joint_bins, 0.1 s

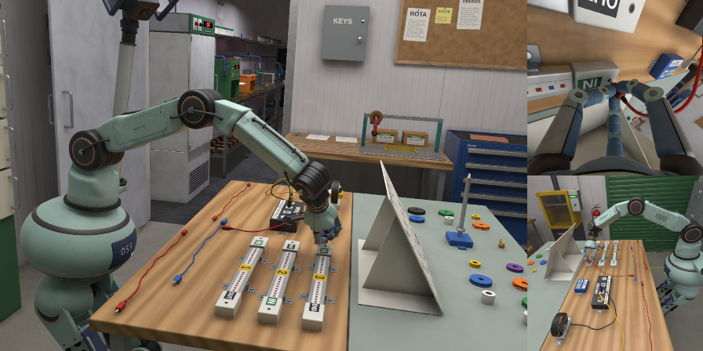R joints 9 53 61 44 63 -107, 661 49 60, 14 58 -80, 20 77 60, 5, tips 0 -7 145, 13 4 146, -10 4 145. Torso joints 276. Base. Camera 754 -1245 561, -21 95 -25, 97 23 5

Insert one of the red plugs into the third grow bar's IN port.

128 129 127 128 128 128 0 128 128 128 128 128 128 128 128 128 128 128 128 128
